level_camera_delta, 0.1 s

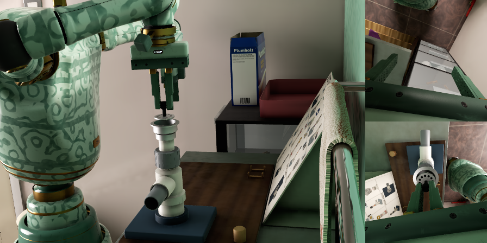R -53 224 989, 0 100 1, -100 0 8, 12. L -54 360 1588, 0 100 0, 14 0 99, 110. Base. Camera 514, -2 26 97, 100 6 0

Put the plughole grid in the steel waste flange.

R499502499500500500496 L500500500500500500500 B500500500
